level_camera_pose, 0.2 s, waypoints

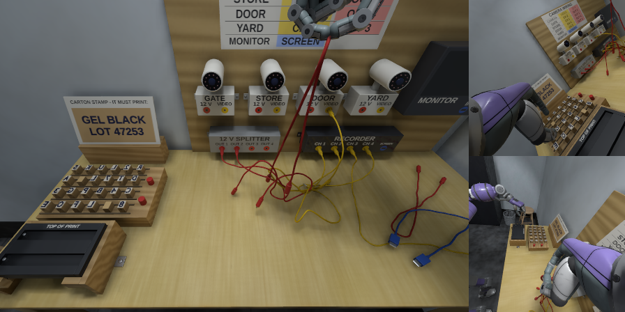R 104 57 250, 2 96 -29, -84 18 51, 0, tips 18 38 107, 19 51 109, 6 45 62, -10 43 56. L -460 294 204, 14 93 35, -35 38 -86, 17, tips 15 -24 124, 16 -69 125, 6 -43 74, -10 -40 66. Base. Head 0 43. Camera 516, 0 68 74, 100 0 0
R526514313502596471416518551000t500500500i500500500m500500500r500500500 L385573301514593535465538414017t500500500i500500500m500500500r500500500 B500500500 E500500

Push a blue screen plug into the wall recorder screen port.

Rt502515491i504486489m500499501 Lm499500500
